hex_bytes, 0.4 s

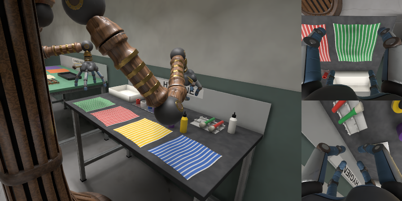R 253 334 1105, 38 85 36, -84 15 51, 60, tips 0 -40 179, 40 0 179, 0 40 179, -39 0 179. L -450 360 1361, 0 100 0, -100 0 1, 195, tips 0 110 179, 110 0 179, 0 -110 179, -110 0 179. Base. Camera 529, 1 33 94, 100 -2 0

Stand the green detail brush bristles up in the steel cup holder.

8525C88CB7C99A0B48B16800800800800800800800800800800800800800800800800800800000800800800800800800800800800800800800800800800
